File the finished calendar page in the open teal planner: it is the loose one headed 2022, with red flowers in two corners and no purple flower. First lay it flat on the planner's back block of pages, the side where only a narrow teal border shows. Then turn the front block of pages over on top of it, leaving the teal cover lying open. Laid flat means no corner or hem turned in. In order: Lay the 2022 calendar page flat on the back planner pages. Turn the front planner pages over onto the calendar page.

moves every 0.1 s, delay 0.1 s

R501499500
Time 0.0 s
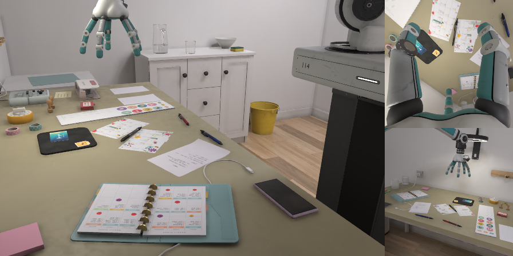C520 R440531512500600500541500409158t500410647i585472647m553573647r447573647l415472647e535442485

R500506505500497500500t500504500i496501500m498497500r502497500l504501500
R499517513500493500500t500505500i495502500m497496500r503496500l505502500
R498529521500490500500
R496537526500487501500t500504500i496501500m498497500r502497500l504501500
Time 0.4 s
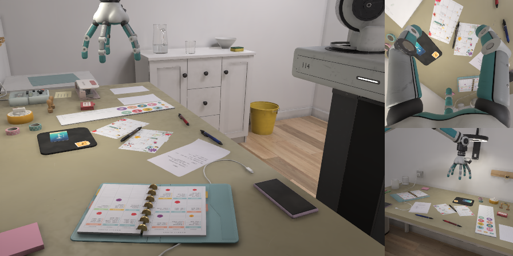C520 R439536516501600500547500412156t500414647i581474647m550569647r450569647l419474647e533444487

R496542525500486501500i496501500m498497500r502497500l504501500
R497543523500486500500t500503500m498497500r502497500
R498544521500485500500t500500501i498501501m499498501r501498501l502501501
R498546518501485501500t500501501i498501501m498498501r502498501l502501501
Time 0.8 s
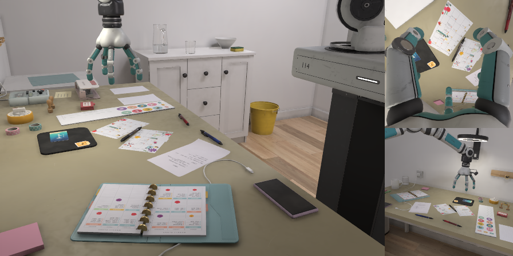C520 R437556527501600499565499424147t500418647i577475647m548566647r452566647l423475647e527456493

R499547514501485501500t500501500i500500499m500500499r500500499l500500499
R499548510500485501500i498501500m498498500r502498500l502501500
R500542506500488501500
R501532503500491501500t500501500m499499500r501499500
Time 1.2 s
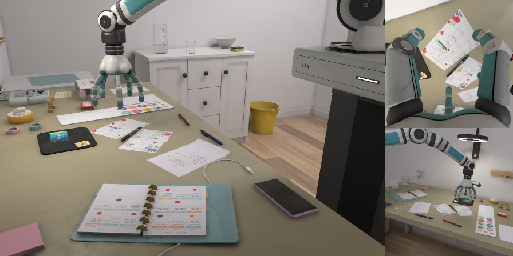C520 R436577533500600499581499441144t500419647i575475647m547564647r453564647l424476647e522471498

R501517501501494501500t500500499i502499499m501501499r499501499l498499499
R501506500i502499499l498499499
R501499499500500500500
Rm501501500r499501500
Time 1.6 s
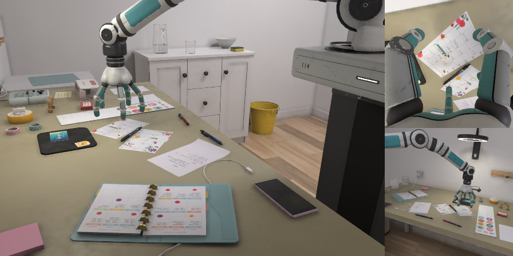C520 R436584533500600500585500447145t500419646i576475647m547565647r453565647l424475647e521477499

hold
R502510501
R502527502500501500500
R502531502
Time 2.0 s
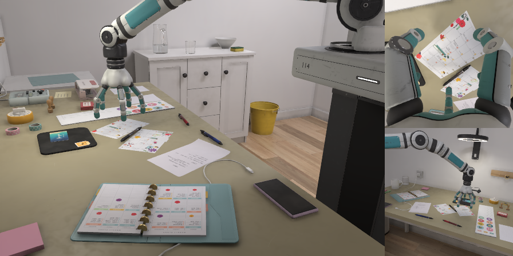C520 R436588534500600500585500447146t500419646i577475646m548566647r452566647l423475646e521479499

R502522500
R505512498
R507506496
R507504496
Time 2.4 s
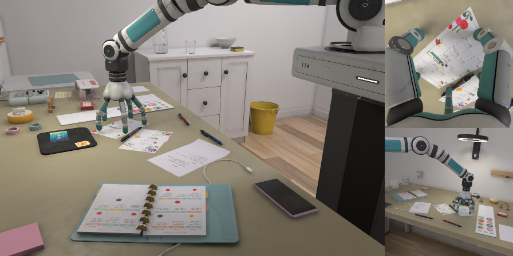C520 R437597533500600500584500446146t500419646i577475646m548566647r452566647l423475646e520486500

R504504497
R502503499
hold
hold
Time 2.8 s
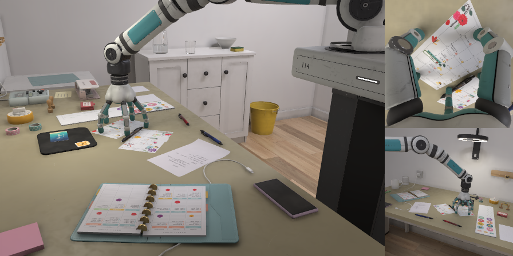C520 R438599533500600500584500446146t500419646i577475646m548566647r452566647l423475646e520485499

R501500500
R501501500
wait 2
Rt500505500i496501500m498497500r502497500l504501500
Rt500506500i495502500m497496500r503496500l506502500
Ri494502500m497496500r503496500
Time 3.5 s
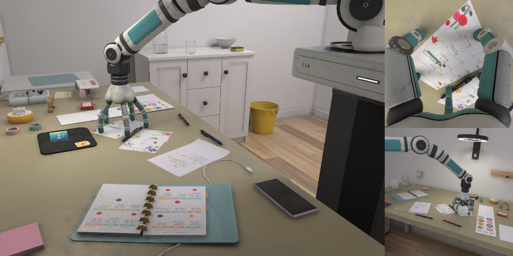C520 R438599533500600500584500446144t500421646i576475646m547565646r453565646l424475646e520485499

Ri494502500m497495500r503495500l506502500
Rt500501500i494501500m497495500r503495500l505501500
Rt500501500m497496500r503496500
Rt500502501i497501501l503501501
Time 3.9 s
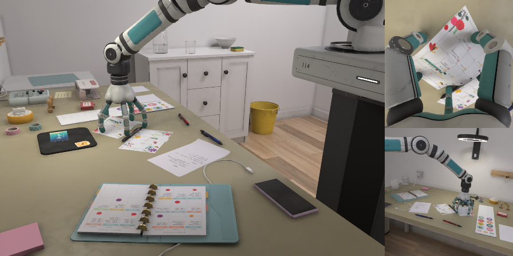C520 R438599533500600500584500446134t500425646i571477646m544560646r456560646l429477646e520485499

Rt500500501i497501501l503501501
Rt500501501i493502501m497496501r503496501l507502501
Rm497496501r503496501
Rm497496501r503496501
Rt500501500i495502501m497496501r503496501l505502501
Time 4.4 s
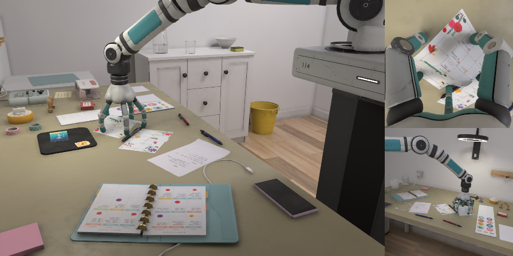C520 R438599533500600500584500446129t500426647i568478646m542558646r458558646l432478646e520485499

Rt500502500
hold
Rt500501499i503499500m501501499r499502499l497499500
Ri504499500r498502499l496499500
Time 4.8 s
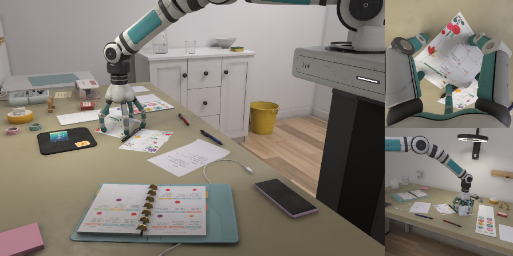C520 R438599533500600500584500446125t500428647i565478647m541557647r459557647l435478647e520485499

Ri504499500m502502500l496499500
Ri504499500m501501500r499501500l496499500
hold
R501499500500500500500i502500500
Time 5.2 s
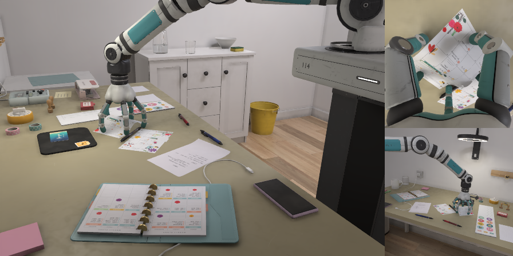C520 R438599533500600500584500446128t500428646i569477647m542559646r458558646l432478647e520485499

hold
Ri500501500
Ri499501500
Ri498501500
R501498499m500499500
R502495499i498501500l501500499
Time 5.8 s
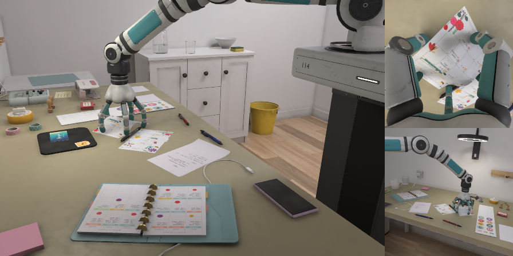C520 R438599533500600500584500446128t500428646i570477646m542559646r457559646l430477647e520485499

R502489498
R501480499l501500500
R501472499
R501464500
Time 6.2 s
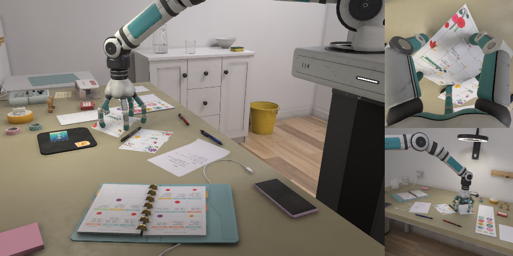C520 R438593533500600500584500446128t500428646i568478646m542558646r457559646l431477646e520481499

R502466500l501500500
R502480500
R501494499
R501499499
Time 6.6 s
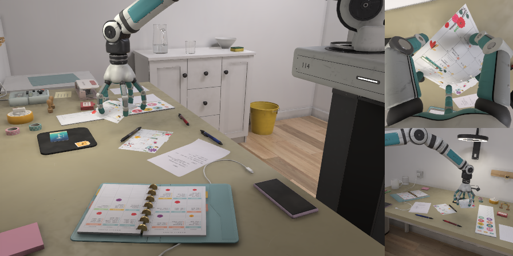C520 R438582533500600500584500446128t500428646i568478646m542558646r457558646l432477646e522472498

hold
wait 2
R502498500
hold
R502498499
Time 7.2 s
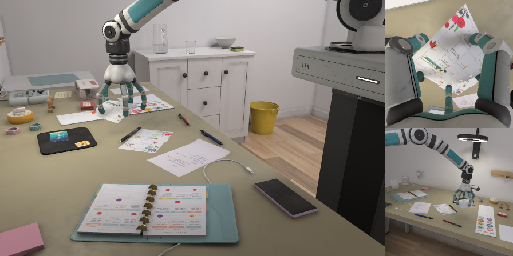C520 R438582533500600500584500446128t500428646i568478646m542558646r457558646l432477646e522472498

hold
hold
R503497488500498500500
R505495475500497499500
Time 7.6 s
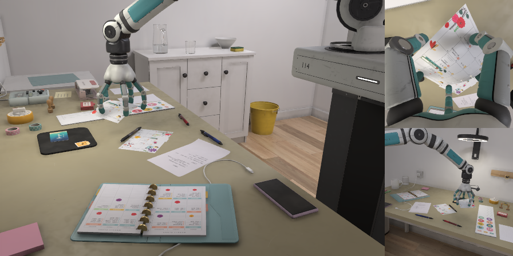C520 R439582532500600500585500447128t500428646i568478646m543558646r457558646l432477646e523472498

R506494464500496499500
R508495458500495499500
R508496456499494499500
R508496456499494499500
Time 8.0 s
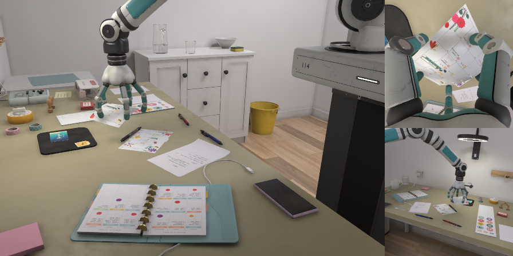C520 R441580516501600500588499453128t500428646i568478646m543558646r457558646l432477646e523464491

R508497457500495499500
R508497456500495499500
R508498456499494499500
R508498456499494499500
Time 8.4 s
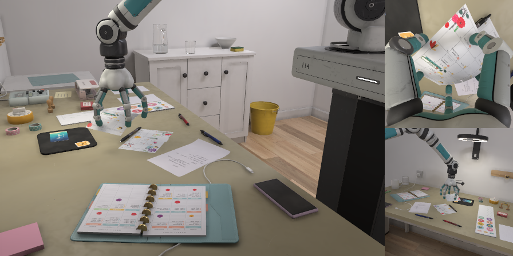C520 R445579496503600500592497460128t500428646i568478646m543558646r457558646l432477646e524457482

R508499457499495499500
R508499457499495499500
R508500457499495498500
R508500456500494498500
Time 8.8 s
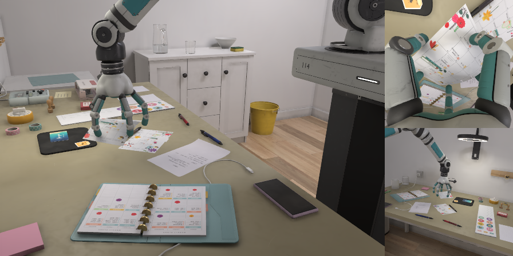C520 R448579477505600499595495468128t500428646i568478646m543558646r457558646l432477646e525453473

R508500457500494499500
R508500457499495499500
R508501457499495499500
R508502457499494499500
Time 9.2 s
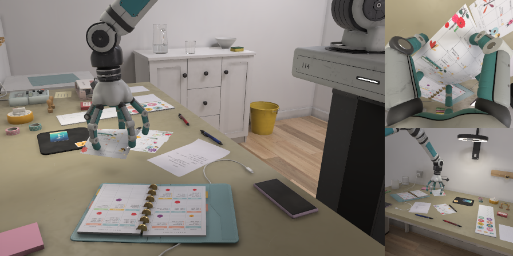C520 R451580457507600500597493476128t500428646i568478646m543558646r457558646l432477646e525452463

R508502457499494499500
R508503457499495499500
R508503458500495499500
R508504458500495499500
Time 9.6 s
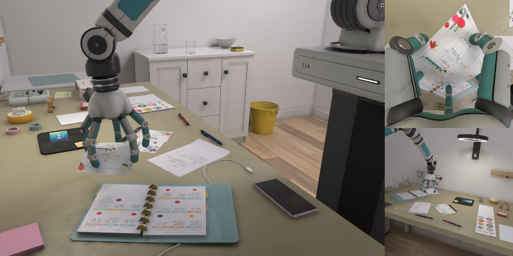C520 R455582435509600500599491486128t500428646i568478646m543558646r457558646l432477646e526453451

R508505458499495499500
R508506458499495499500
R509509459499496499500
R509511461
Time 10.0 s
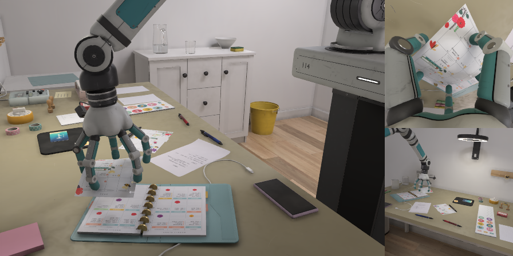C520 R458584419510599500599490493128t500428646i568478646m543558646r457558646l432477646e526456444

R508513472
R505514483
R503514493
R502512499
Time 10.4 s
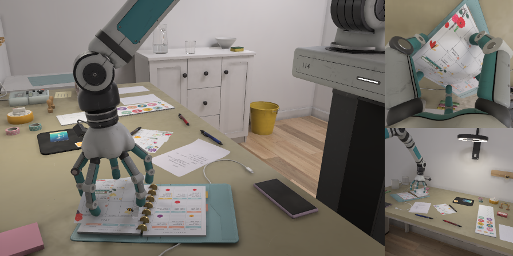C520 R461591407511599500599489493128t500428646i568478646m543558646r457558646l432477646e526461436

R501506501
hold
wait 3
R500499502
hold
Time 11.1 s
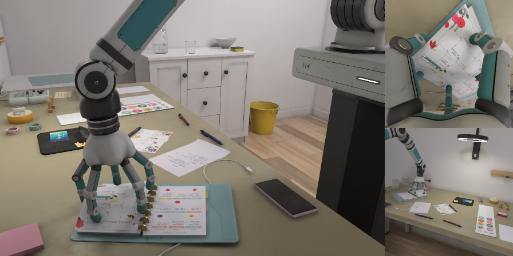C520 R461593407510599500599490493128t500428646i568478646m543558646r457558646l432477646e525463436

R500499502
hold
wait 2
R500500501
R499500501t500498500i501499500m501501500r499501500l498500500
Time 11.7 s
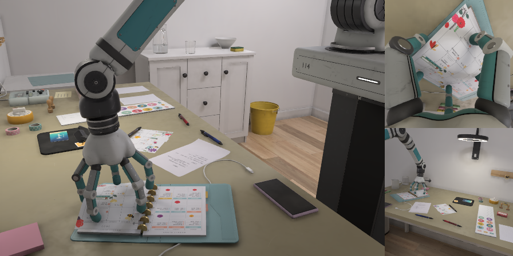C520 R461593408510599500599490493128t500428646i568478646m543558646r457558646l432477646e525463436

R499500501t500495500i505498500m503504500r497504500l495499500
Rt500492500i508497500m505507500r495506500l492498500
Rt500490500i510497500m506509500r494508500l490497500
Ri509497500m506508500r494508500l491497500
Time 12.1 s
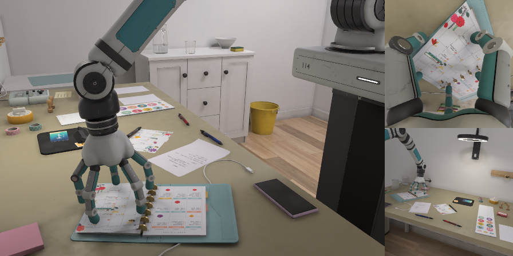C520 R460594408510599500599490493137t500424646i572476647m545561647r455562647l428477646e525463436

Rt500493500
Ri503499500l497499500
Rt500498500
hold
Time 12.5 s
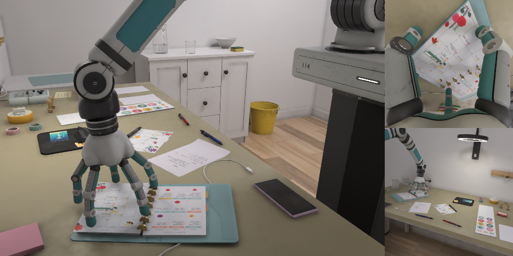C520 R460594408510599500599490493156t500414646i581474646m551570646r449570646l419474646e525463436

hold
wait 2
R501497501
R502488501
R504478501
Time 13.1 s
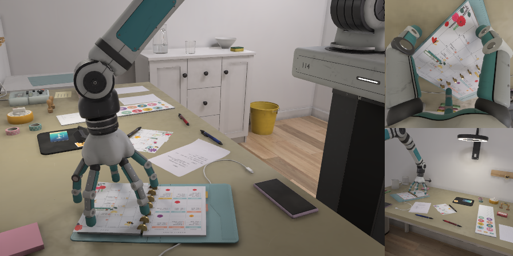C520 R461593408510599500599490493157t500414646i582473646m551570646r449570647l418473646e525463436

R507470500
R511467500
R515469500
R517474500
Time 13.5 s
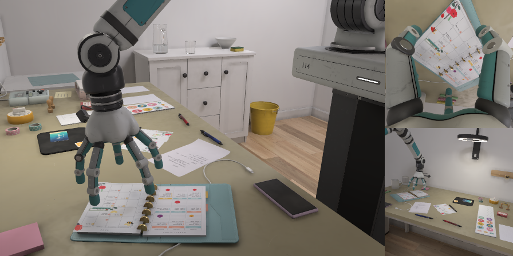C520 R464580408510599500599490493157t500414646i582473646m551570646r449570647l418473646e530454437

R511485501
R504495501
hold
hold
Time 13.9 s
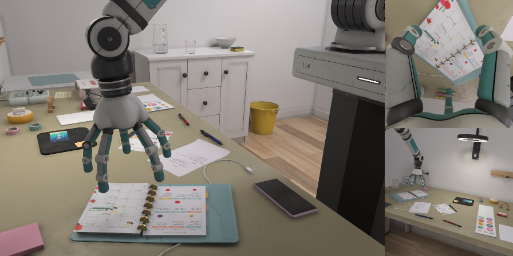C520 R468575407510599500599490493157t500414646i582473646m551570646r449570647l418473646e534447438

hold
Rt500499500i505498499l495498499
Rt500498500i514495495m501501500r499501500l486495495
Rt500497500i523492489m502503500r498502500l477492489
Rt500497500i520494489r498503500l480494489
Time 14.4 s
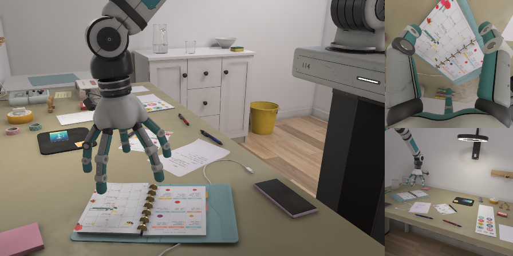C520 R468575407510599500599490493158t500412646i590470644m551570646r449570646l410471644e534447438

hold
Ri511497491l489497491
hold
Rl494498495
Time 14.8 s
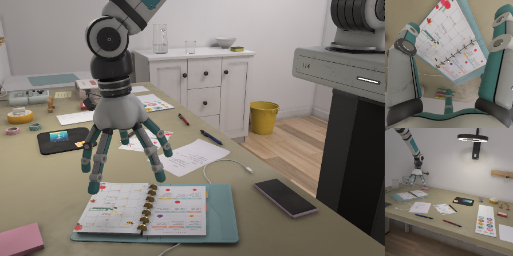C520 R468575407510599500599490493158t500410646i609465633m553573646r447573646l391465633e534447438

R501499501t500503500m498498500r501498500
R505499501t500506500m496495500r504496500
R509498501t500509500m495493500r505493500
R512498500t500511500m494492500r506492500
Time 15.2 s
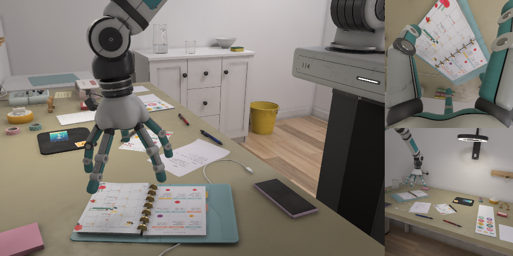C520 R469575407511599500599490493156t500414646i612464629m550569647r449570647l387463629e534447438

R514498500500500501500t500510500m494492500r506491500
R516499501t500508500m494491500r506491500
R516499501500500502500t500505500m494491500r507491500
R518499500500499502500t500505500m493491500r507491500
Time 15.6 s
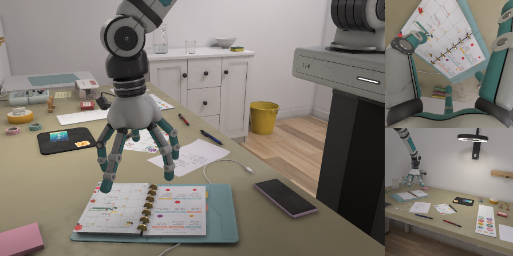C520 R475575407509600500599491493131t500426646i612464629m543559647r457559647l387464629e537443438

R519499500500499502500t500506500m493491500r507491500
R519500501500500503500t500507500m493491500r507491500
R520500501500500504500t500508500m493490500r507491500
R521500500500500504500t500508500m493490500r507490500
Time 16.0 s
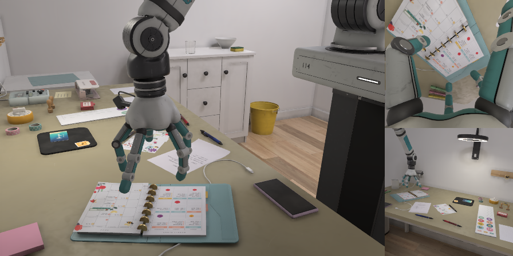C520 R483575407505600500600495494109t500433647i612464629m535548647r465549647l387464629e542438438

R521500500500500505500t500508500m493490500r507490500
R520500500500499506500t500508500m493490500r507490500
R521501500500499506500t500508500m493490500r507490500
R521502501500500506500t500509500m493490500r507490500
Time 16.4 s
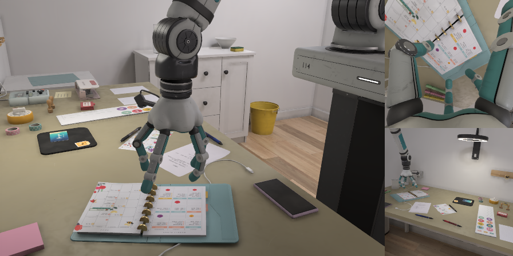C520 R492575407496600500600504495084t500443647i612464629m527537647r473538647l387464629e548432437

R520502500500500506500t500510500m493490500r507490500
R519503501501499507500t500511500m493490500r507490500
R519503501501499508500t500512500m493490500r507490500
R519503501500500507500t500512500m496495500r503495500
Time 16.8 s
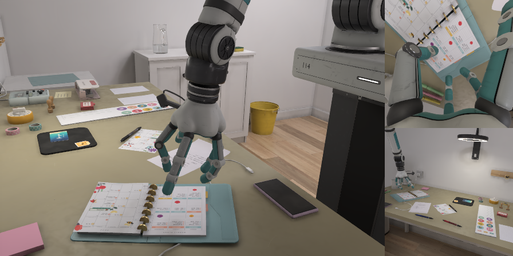C520 R501577407486599501599514496057t500455647i612464629m519526647r481526647l387464629e554429436

R518504500500500507500t500512500m497496500r504495500
R516504501500499506500t500511500
R514504501500499506500t500508500r501499500
R513504501500500506500t500503498i499500501m497496498r503496498l501500501
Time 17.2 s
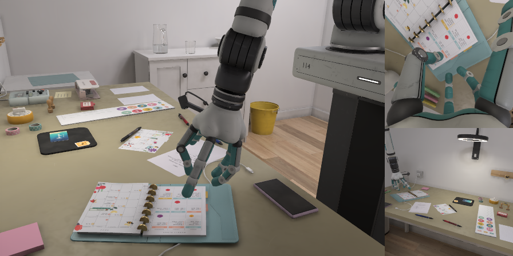C520 R508579406476597501597524497039t500470647i612464629m516521647r485521647l387464629e558427434

R513505500500500505500t500501500i501500500m499499500r500499500l501500500
R512505501500500505500t500503500
R512506502500500505500t500504499i499500501m498497499r502497499
R512506501500500504500t500499500i499500500m500501500r500501500
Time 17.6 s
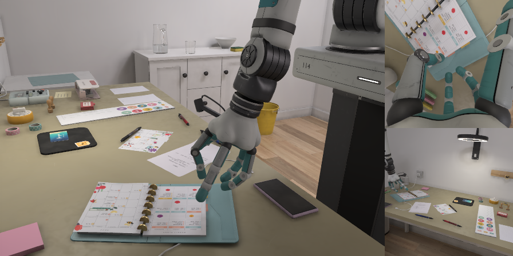C520 R514582406467594501594533497034t500474646i612464630m514519647r486519647l391465633e561427430

R511507500500500504500t500501501l496499496
R510507500500500503500i502499498l498499498
R509507500499500502500
R508506501t500501500
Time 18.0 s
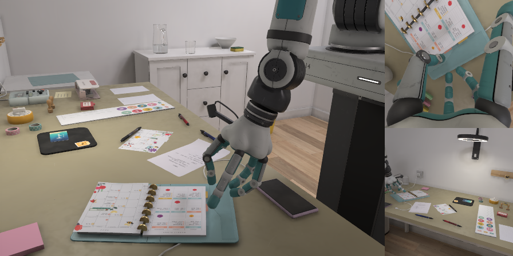C520 R518585406463593501593537497034t500474647i610464632m514520647r486520647l392465633e561429427

R507506501
R506507501
R506507501
R505506501
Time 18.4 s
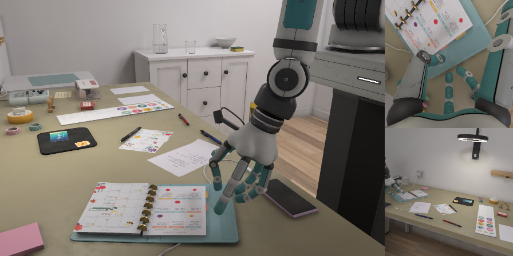C520 R520588406463593501593537497034t500475647i613463629m514520647r486520647l392465634e561431424

R504506501
R503506501
R503505501
R503505501
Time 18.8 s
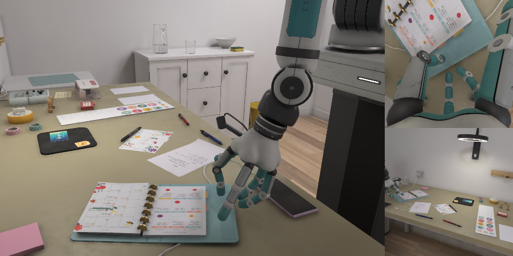C520 R522591406463593501593537497034t500475647i613463629m514520647r486520647l392465634e560433421

R502504501
R502503501
R502503501
R501502501
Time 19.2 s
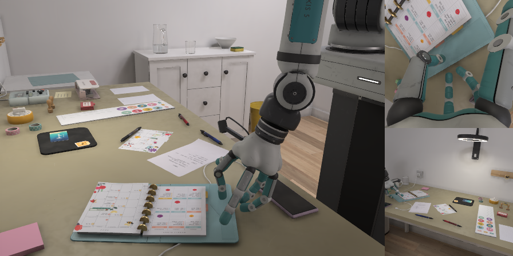C520 R523593406463593501593537497034t500475647i613463629m514520647r486520647l392465634e559435420

R501501501
hold
hold
R499503501
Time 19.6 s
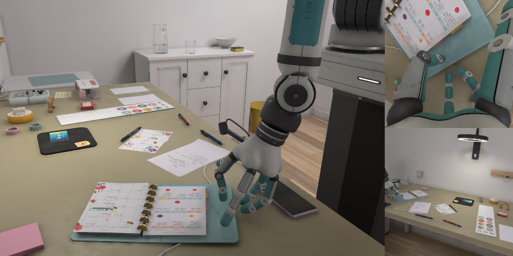C520 R523594406463593501593537497034t500475647i613463629m514520647r486520647l392465634e559435419

R498507501
R497506502
R497504502
R495501501
